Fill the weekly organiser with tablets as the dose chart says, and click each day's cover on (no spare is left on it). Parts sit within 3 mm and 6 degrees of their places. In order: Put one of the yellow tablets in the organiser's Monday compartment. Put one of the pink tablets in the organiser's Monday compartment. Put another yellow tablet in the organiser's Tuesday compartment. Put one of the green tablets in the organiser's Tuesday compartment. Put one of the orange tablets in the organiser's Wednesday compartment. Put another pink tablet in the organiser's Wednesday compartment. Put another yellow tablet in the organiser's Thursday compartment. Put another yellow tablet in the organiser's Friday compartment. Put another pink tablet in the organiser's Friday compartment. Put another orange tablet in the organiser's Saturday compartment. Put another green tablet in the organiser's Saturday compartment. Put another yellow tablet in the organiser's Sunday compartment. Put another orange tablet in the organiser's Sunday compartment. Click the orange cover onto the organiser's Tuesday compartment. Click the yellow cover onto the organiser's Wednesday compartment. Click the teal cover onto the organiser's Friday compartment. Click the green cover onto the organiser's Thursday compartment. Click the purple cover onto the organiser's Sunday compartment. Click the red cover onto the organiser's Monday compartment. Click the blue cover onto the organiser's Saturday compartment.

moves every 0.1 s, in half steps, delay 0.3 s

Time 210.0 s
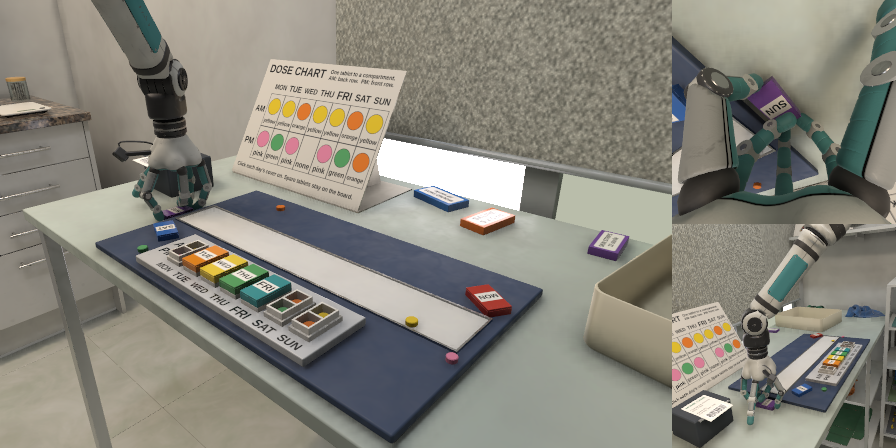C524 R422594486501600501566498575048t500447647i612463630m513517646r487517646l507502633e414462410

R502452495
R512428481
R524420461
R542442437
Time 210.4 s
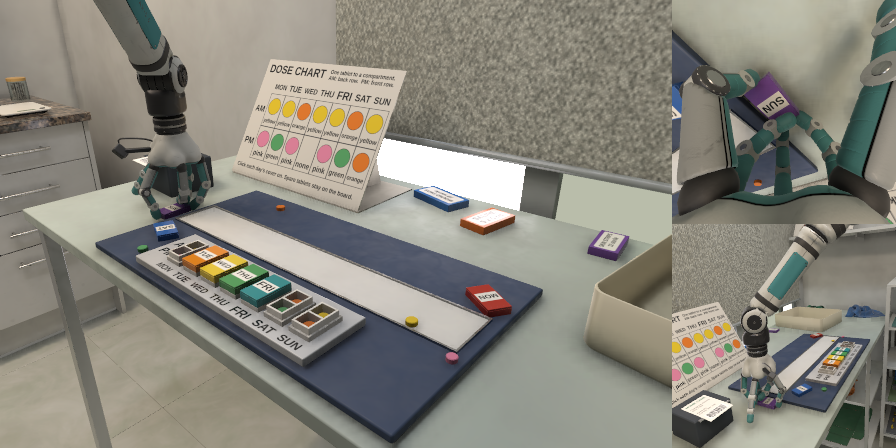C524 R422589486501600501566498575047t500444647i612463630m514514645r487514645l507502633e414457409

R559474418
R564492409
R563496408
R563498408
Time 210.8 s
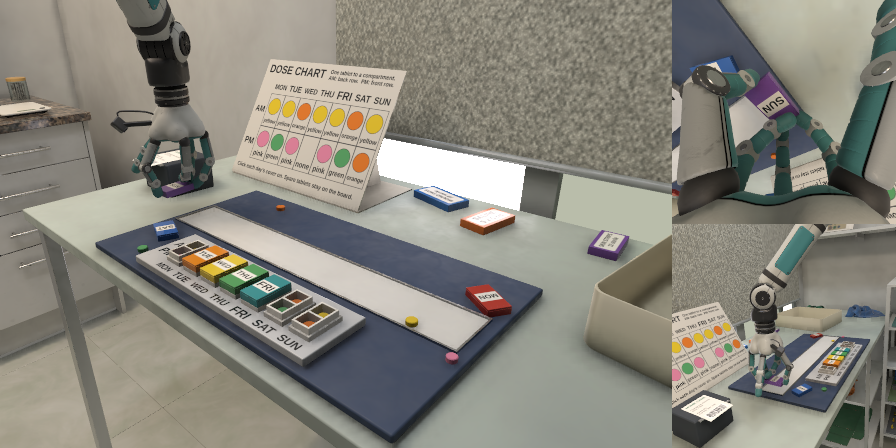C524 R431577473501600502566498575047t500444647i612463630m514514645r487514645l507502633e419440402

R563498408
R563498406
R563498406
R563498408499502498500
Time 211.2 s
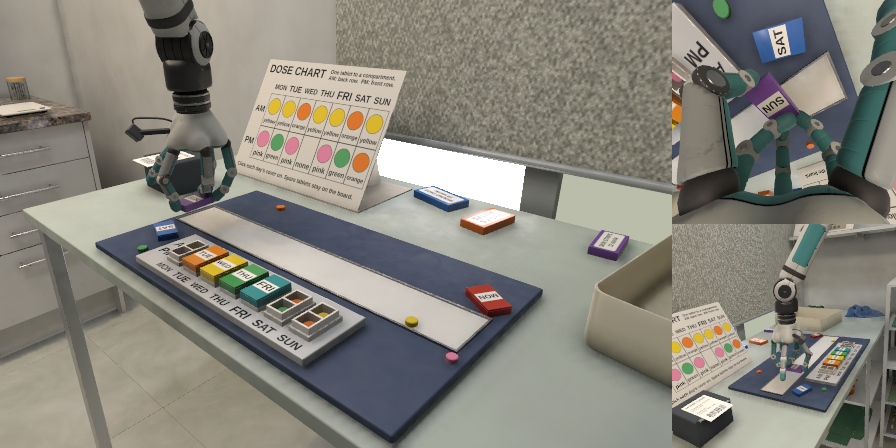C524 R445577453501600502566498575047t500444647i612463630m514514645r487514645l507502633e428431395

R564498409
R563498408
R563498408
R563498408
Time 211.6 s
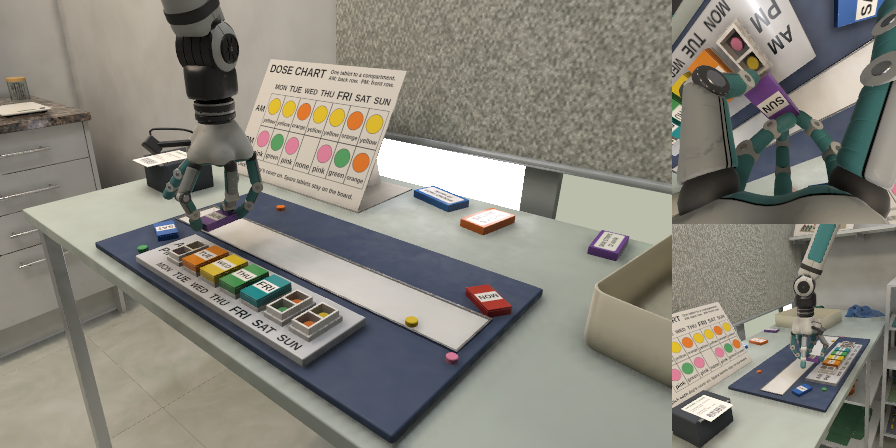C524 R459577433501600502567498574047t500444647i612463630m514514645r487514645l507502633e437425388

R563498408
R563500408
R563498408
R563498408
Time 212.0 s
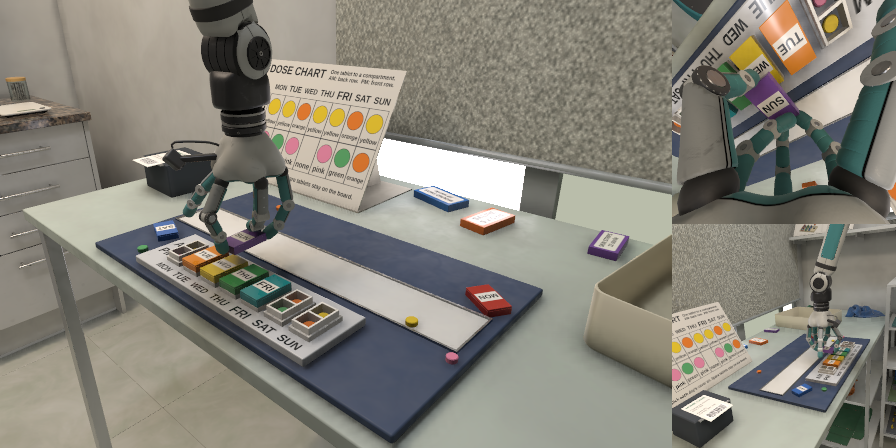C524 R473577413501600502567498574047t500444647i612463630m514514645r487514645l507502633e448421378

R563498408
R560502411
R555504419
R538512443
